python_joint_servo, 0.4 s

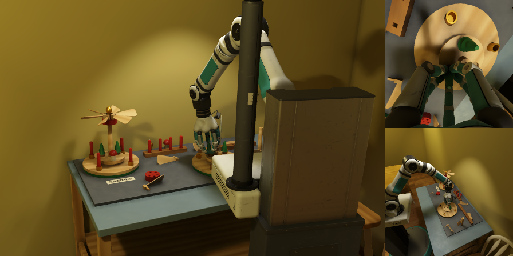R joints -18 34 104 -11 49 -141, 553 121 85, -6 -17 -98, -97 23 2, 16, tips 0 -16 146, 16 -6 146, 10 13 146, -9 13 147, -15 -5 146. Torso joints 647. Base. Camera -1111 563 772, 92 -20 -33, -21 -98 2
arm.servo_j([-0.311, 0.592, 1.808, -0.195, 0.856, -2.468])
arm.gripper.move(0.016)
arm.move_thumb(0.000, -0.016, 0.146)
arm.move_index(0.016, -0.006, 0.146)
arm.move_middle(0.010, 0.013, 0.146)
arm.move_ring(-0.009, 0.013, 0.147)
arm.move_little(-0.015, -0.005, 0.146)
torso.move(0.647)
base.move(0.000, 0.000, 0.000)

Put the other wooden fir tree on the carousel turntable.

arm.servo_j([-0.312, 0.590, 1.808, -0.195, 0.858, -2.468])
arm.gripper.move(0.022)
arm.move_thumb(0.000, -0.020, 0.146)
arm.move_index(0.020, -0.007, 0.146)
arm.move_middle(0.013, 0.016, 0.146)
arm.move_ring(-0.011, 0.016, 0.147)
arm.move_little(-0.019, -0.006, 0.146)
